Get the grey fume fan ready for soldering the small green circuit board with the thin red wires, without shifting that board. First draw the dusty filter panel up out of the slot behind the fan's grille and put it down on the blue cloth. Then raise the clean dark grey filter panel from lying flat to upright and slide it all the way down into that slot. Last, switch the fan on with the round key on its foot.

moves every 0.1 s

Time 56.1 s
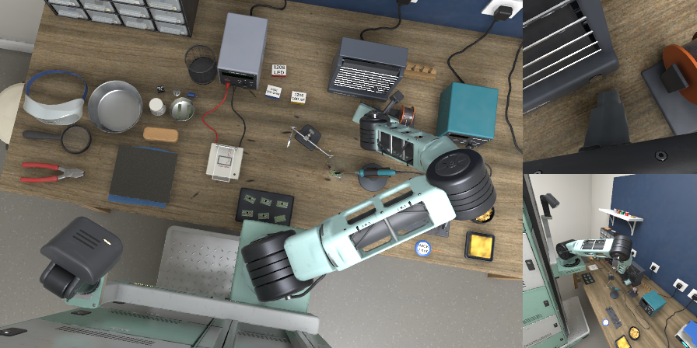C580 R580857359522584550591500459000e589737288

hold
R498494498499500500510
R498487495499500500519
R497476492
R496467488500500500540
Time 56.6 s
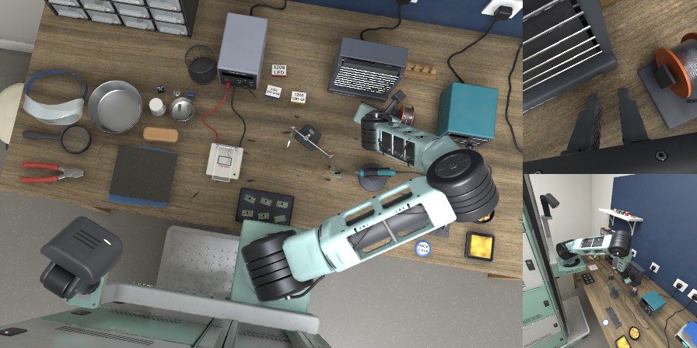C580 R580850357522584549591500459032e587732286

R495456483500500500527
R494450479501500500538
R494447475
R493448474500500500527
R493454477
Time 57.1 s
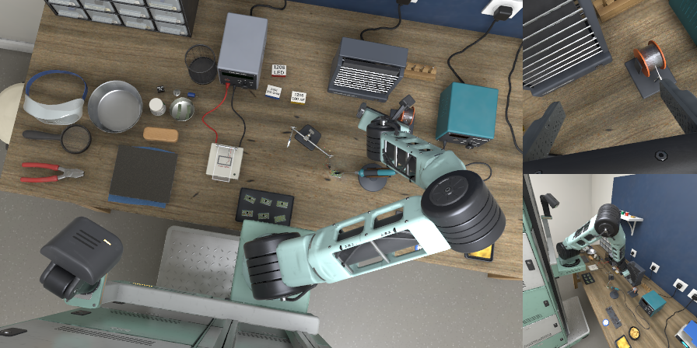C580 R577825346522584550591500458102e577707272

R494463481500500500508e466461481
R496473486e473472487
R497482490e482482492
Re492492496
hold
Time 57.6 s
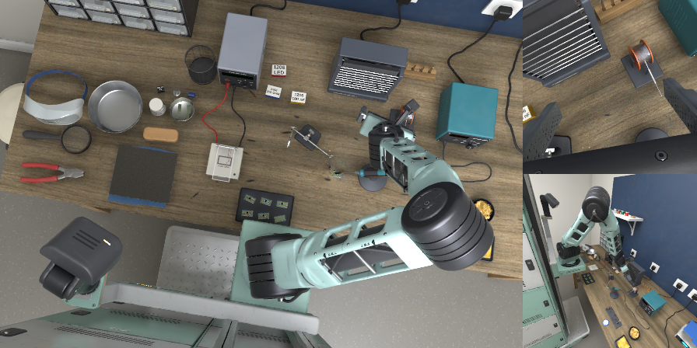C580 R576815340522584550591501459110e565694265

R500499500
hold
hold
hold
hold
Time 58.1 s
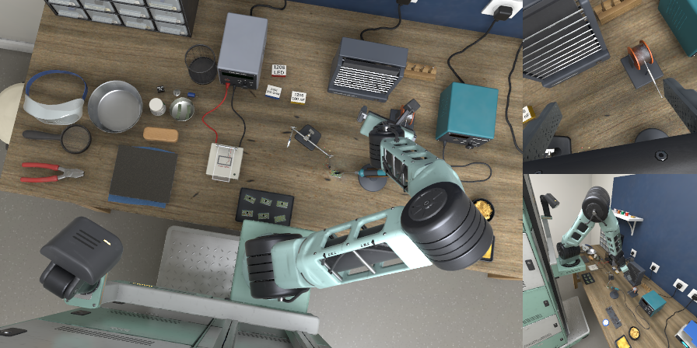C580 R576815340522584550591500459110e565694265

hold
hold
hold
hold
hold
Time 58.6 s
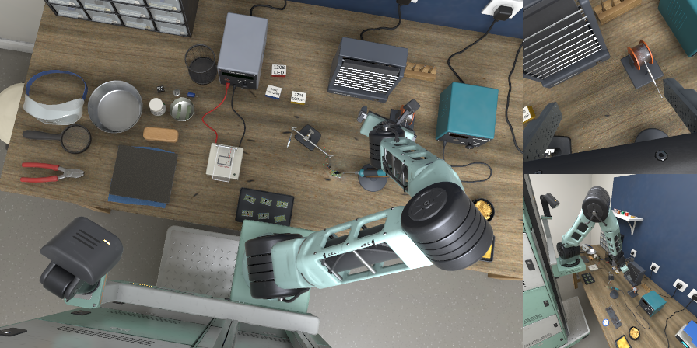C580 R576815340522584550591500459110e565694265

hold
hold
hold
hold
hold
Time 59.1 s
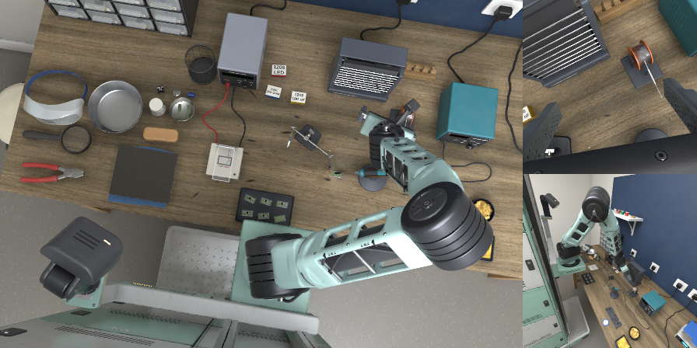C580 R576815340522584550591500459110e565694265

hold
hold
hold
hold
hold
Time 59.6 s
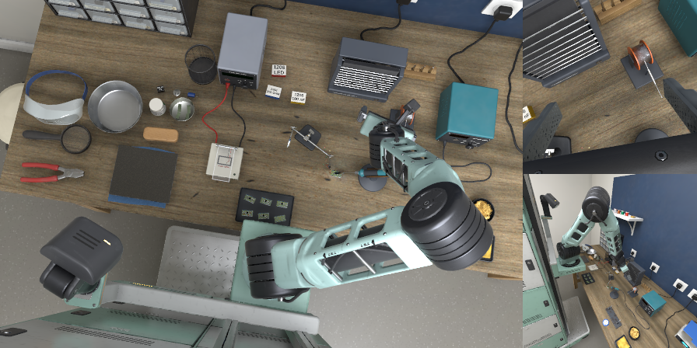C580 R576815340522584550591500459110e565694265

hold
hold
hold
hold
hold
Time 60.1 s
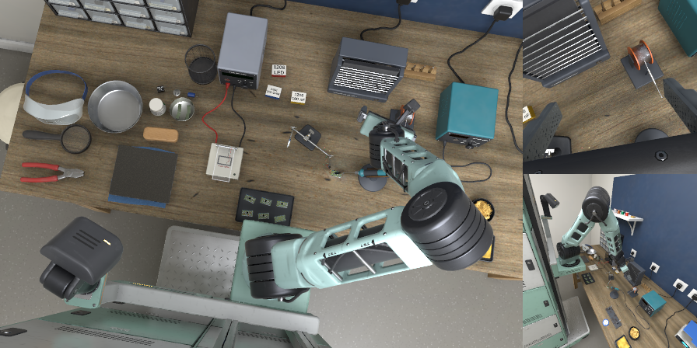C580 R576815340522584550591500459110e565694265

hold
hold
hold
hold
hold
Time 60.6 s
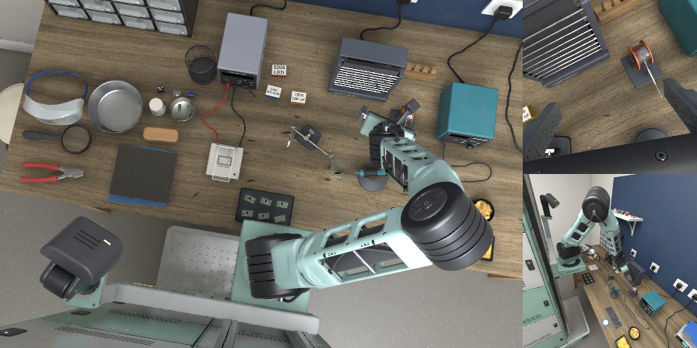C580 R576815340522584550591500459110e565694265

hold
hold
hold
hold
hold
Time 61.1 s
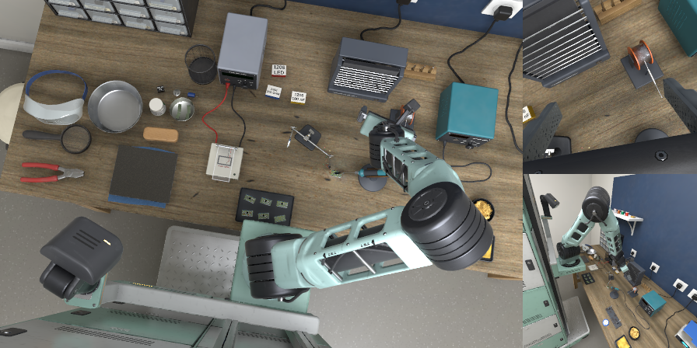C580 R576815340522584550591500459110e565694265

hold
hold
hold
hold
hold
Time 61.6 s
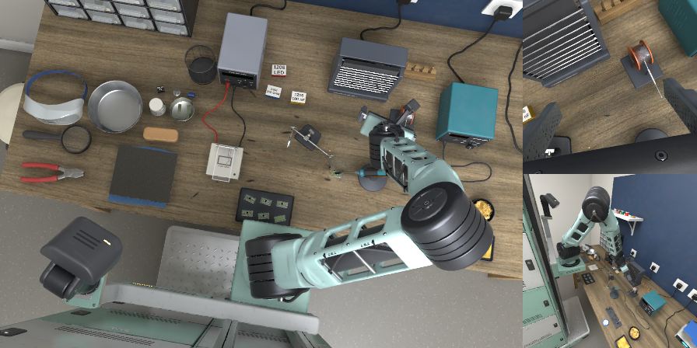C580 R576815340522584550591500459110e565694265

hold
hold
hold
hold
hold
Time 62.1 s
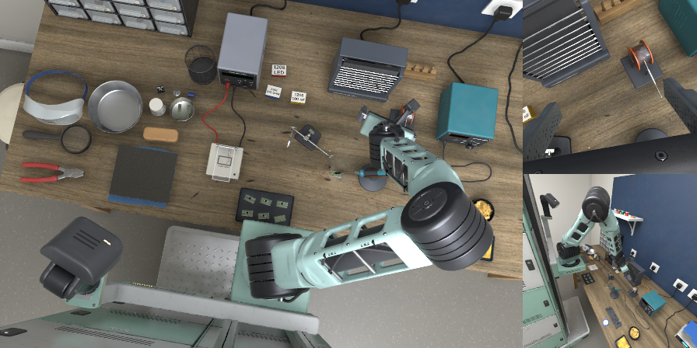C580 R576815340522584550591500459110e565694265

hold
hold
hold
hold
hold
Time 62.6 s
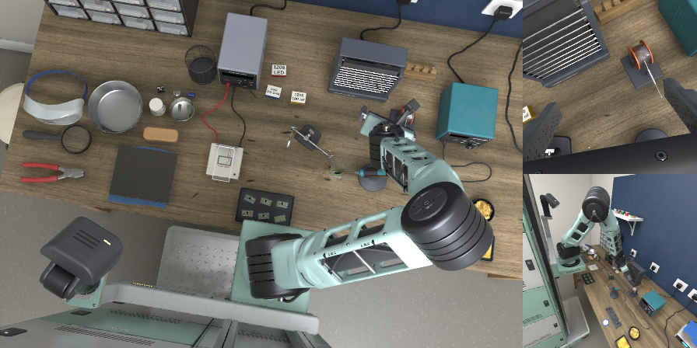C580 R576815340522584550591500459110e565694265

hold
hold
hold
hold
hold
